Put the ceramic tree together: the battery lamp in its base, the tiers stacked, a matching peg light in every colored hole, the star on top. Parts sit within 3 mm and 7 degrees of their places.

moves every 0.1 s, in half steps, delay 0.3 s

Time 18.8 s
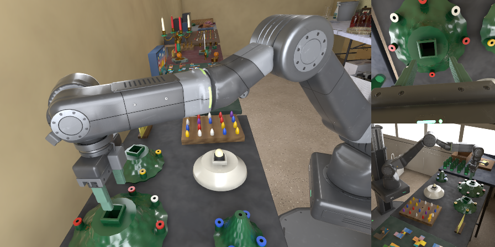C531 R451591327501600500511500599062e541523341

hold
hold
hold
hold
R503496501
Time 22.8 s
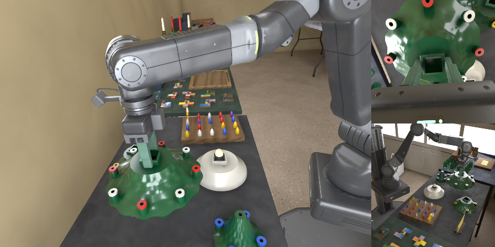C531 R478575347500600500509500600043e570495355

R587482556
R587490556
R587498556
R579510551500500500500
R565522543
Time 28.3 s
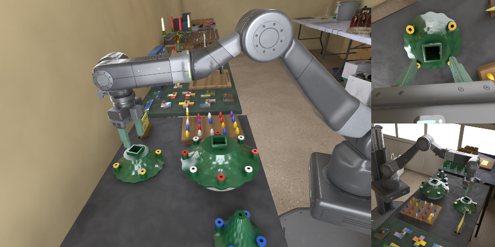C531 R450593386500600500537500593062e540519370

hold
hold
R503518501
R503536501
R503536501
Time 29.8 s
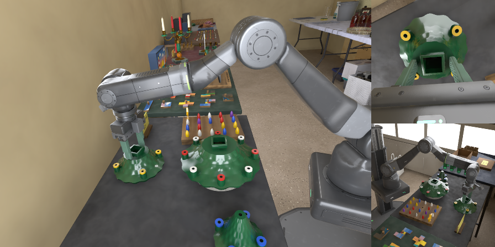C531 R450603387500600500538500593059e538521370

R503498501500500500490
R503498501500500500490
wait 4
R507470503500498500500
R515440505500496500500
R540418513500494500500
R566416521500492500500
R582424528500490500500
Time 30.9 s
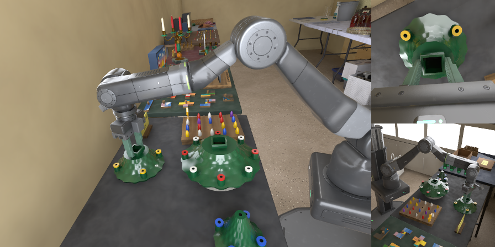C531 R450601387500600500537500593043e539520370

R589436528500488500500
R593444524500488500500
R597444519500490500500
R599446506500490500500
R601448494500490500500
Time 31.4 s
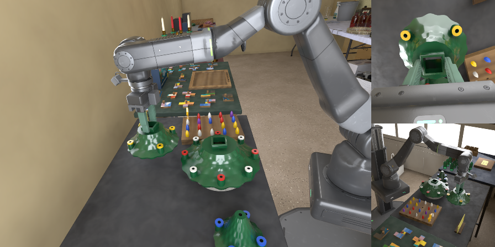C531 R467582392500600500529500596043e556504372

R598452477500490500500
R595458460500490500500
R591466446500490500500
R586476437500488500500
R576494432499490498500
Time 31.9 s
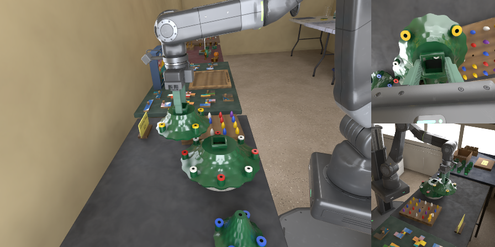C531 R496568391500600500519500598043e587486371

R563512434499492498500
R541524455500494500500
R519526477500496500500
R505518492
hold
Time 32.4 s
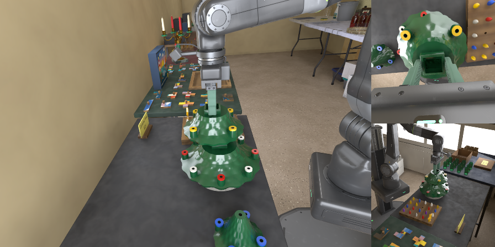C531 R516567375500600500510500600043e605481367

hold
R503496501
hold
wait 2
R500498500
hold
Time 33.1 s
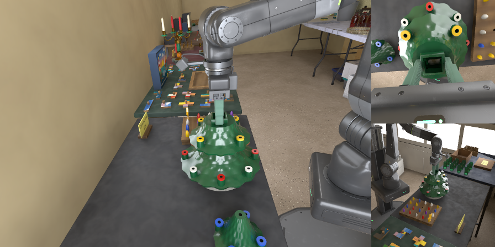C531 R517570373500600500509500600043e605481367

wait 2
R503502501
R503508501
R503512501
R502514499
R502512499
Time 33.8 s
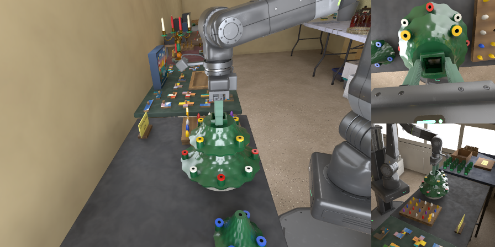C531 R517571373500600500509500600043e604481367

R503510501
R503508501
R501506502
R501502502
hold
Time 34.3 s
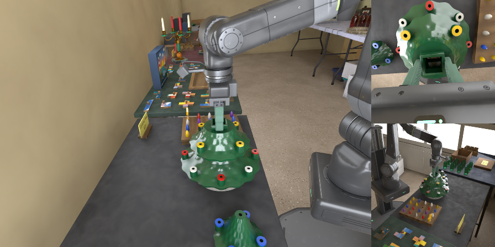C531 R517575373500600500509500600043e603482367

hold
R502502499500500500516
hold
hold
hold
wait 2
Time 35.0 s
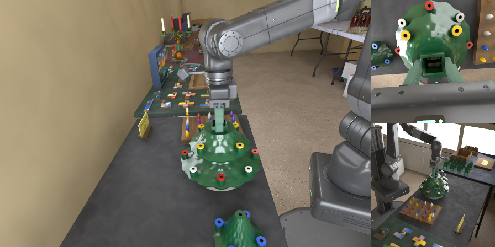C531 R517576373500600500509500600060e602482367

R501486502500500500483
R503462501
R503448486500504500500
R503450461500510500500
R505466434500514500500
R506484413500518500500
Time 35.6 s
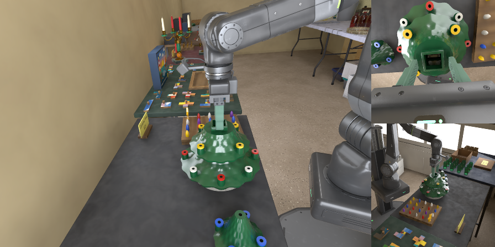C531 R517570372500600500510500599059e605481367

R506504401500520500500
R505522399498520501500
R505534404498520501500
R508544407497520499500
R507550410497520499500
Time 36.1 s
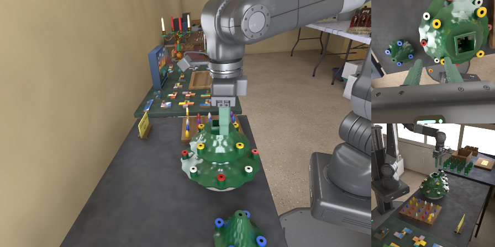C531 R518566351500600501525499597042e607481364

R505552411500520500500
R505554418500518500500
R506558431498518501500
R505554453498514501500
R502542476498508501500
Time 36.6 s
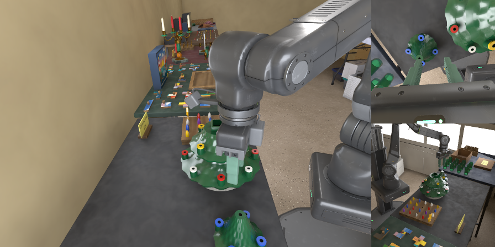C531 R520581324500600501544499590042e599484354

R501526490
R502510499
hold
hold
hold
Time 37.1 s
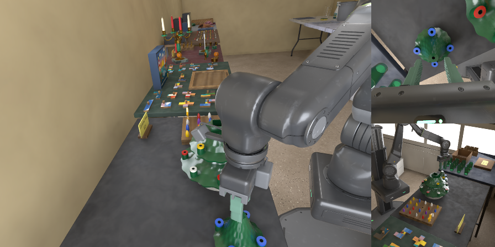C531 R520591316500600500550500586042e594486349

hold
hold
R499500503
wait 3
R501516502
R501536502
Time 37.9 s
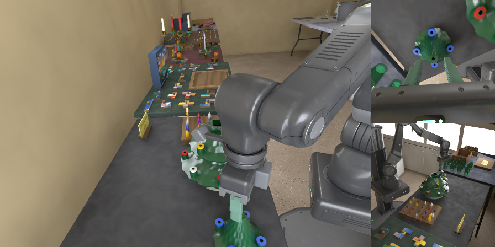C531 R520591317499600500550500586042e594486349

R501538502
R501526502
R502514503
hold
hold
R502498499500500500460
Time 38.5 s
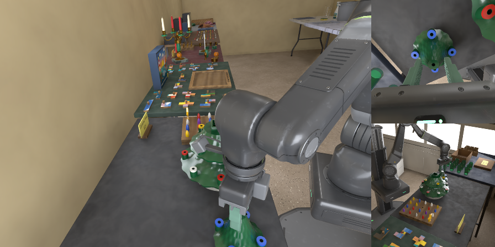C531 R520598317500600500550500586042e591487347

R502498499500500500460
R501498502500500500460
hold
R501500502500500500465
hold
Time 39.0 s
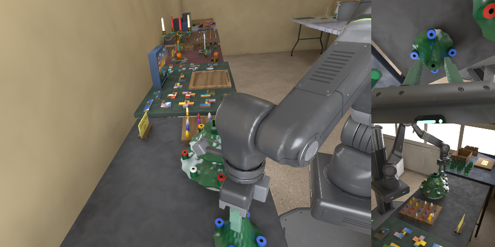C531 R520599317500600500550500586035e591487346

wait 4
R502474503500506500500
R501446509500512500500
R499426522500520500500
R499418533500530500500
R500416542500536500500
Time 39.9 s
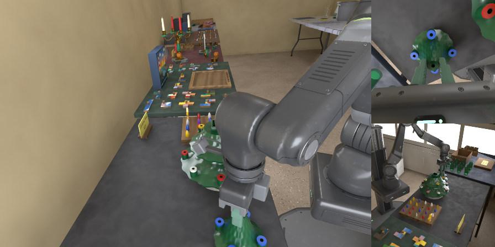C531 R520595317500600500553500585023e593486348

R498420548498536501500
R497424550500534500500
R498426552500534500500
R498428555500536500500
R500430558500536500500
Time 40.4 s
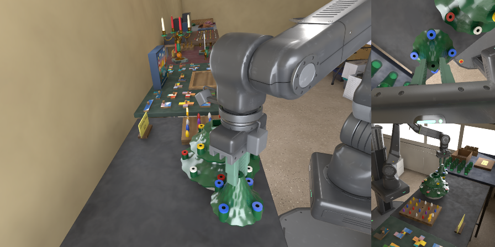C531 R520574327500600500575500566023e602482357

R499432561500534500500
R497434565500534500500
R497440569500536500500
R498450575500536500500
R497462581503534501500
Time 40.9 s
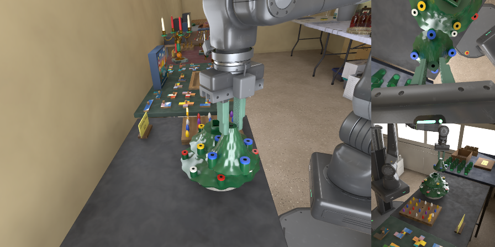C531 R519555343500600499593500538023e608481363

R496476584503534501500
R497500581500534500500
R496520572500530500500
R498530548500520500500
R500528523500510500500
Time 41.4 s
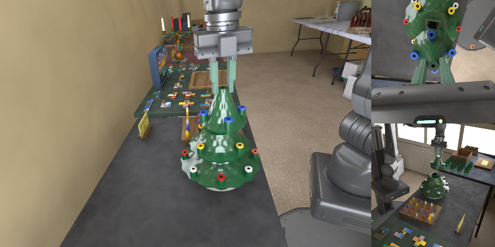C531 R518545364500600500600500505023e610481367

R502516508501504502500
hold
R502498499500500500500
R500498500
hold
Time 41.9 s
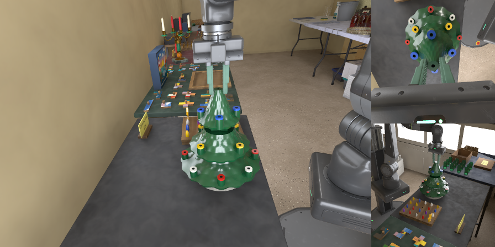C531 R517551373500600500600500491023e609481368

R501504502
R501510502
R500514500
R502514499
R503514501
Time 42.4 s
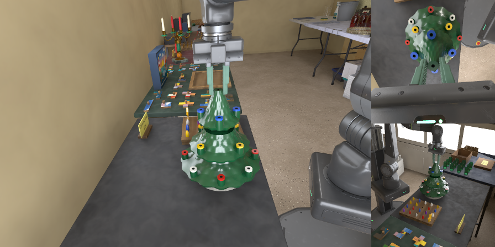C531 R517552373500600500600500491023e608481368

R501514502
R501510502
R500508500
hold
hold
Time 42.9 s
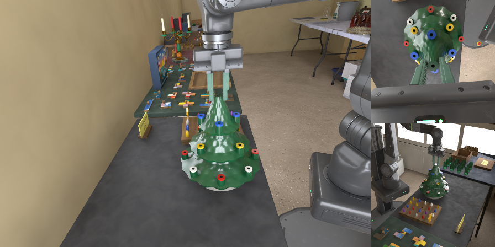C531 R517556373500600500600500491023e608481368

R500502500500500500516
hold
hold
hold
hold
R503500501
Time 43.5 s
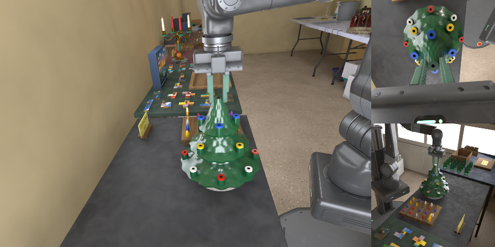C531 R517557373500600500600500491033e608481368

R503496501
R501476502
R500456507500502500488
R495458526500510500500
R487474549500518500500
R479502571500524500500
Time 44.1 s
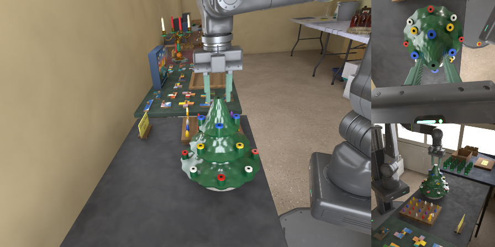C531 R517555373500600500600500491039e608481368

R475530583500528500500
R477554579500530500500
R481570570500532500500
R485580560501530502500
R485584553503530501500
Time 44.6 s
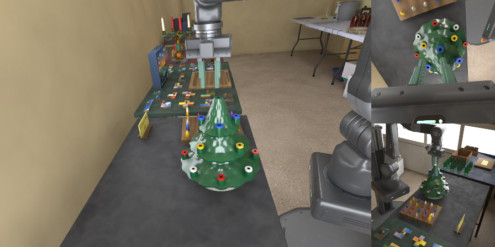C531 R513552388500600500597500474027e602482370

R486588548502530499500
R487590545500530500500
R488588547501530502500
R487584549501530502500
R489580544500528500500
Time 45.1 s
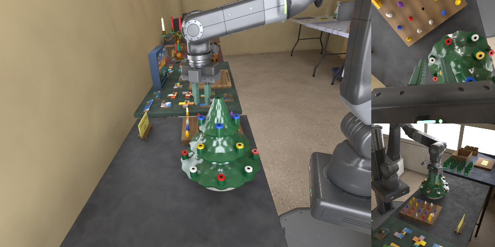C531 R507574404501600500585499447027e589485375

R491572536500526500500
R496556521501518502500
R500538507501508502500
R501518502
hold
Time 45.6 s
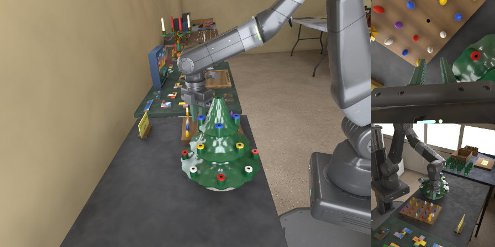C531 R504597416501600499567499426027e575492382

hold
hold
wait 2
R502498496
hold
hold
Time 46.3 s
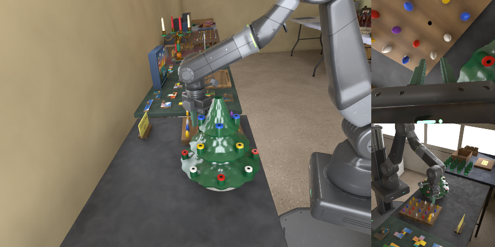C531 R504603417500600500565500424027e573493383

hold
R502518499
R502538499
R502540499
R503530498
R503516498
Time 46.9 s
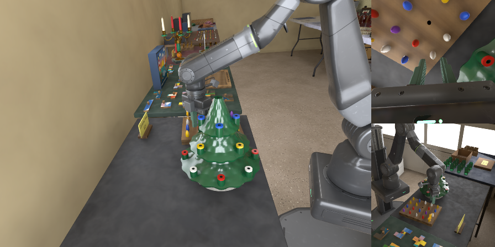C531 R504606417500600500565500424027e571494383

hold
hold
R503498501500500500472
hold
hold
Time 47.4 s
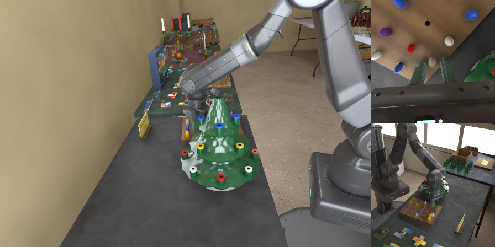C531 R504611417500600500565500424027e569496383

hold
hold
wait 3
R500474500
R501448497
R496432481
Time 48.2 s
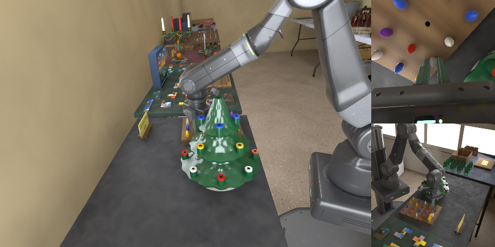C531 R504611417500600500565500424012e569496383

R488430465
R481436444
R475444427
R471454417
R471460412
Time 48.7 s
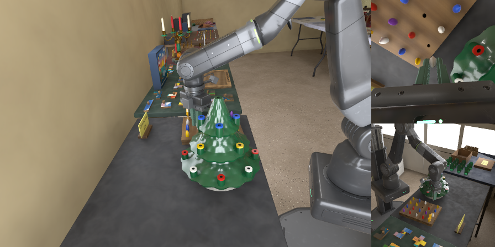C531 R501595410500600500565500424012e576491379

R473464411
R476468409
R480474407
R485480404
R496490403
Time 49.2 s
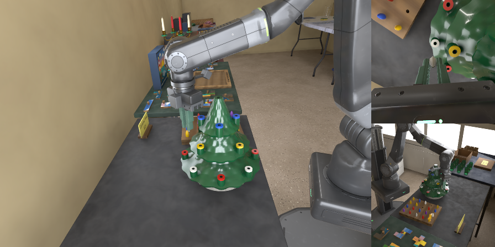C531 R493584386500600500565500424012e577490369

R504500405
R515514416
R524526435
R525530464
R520526490
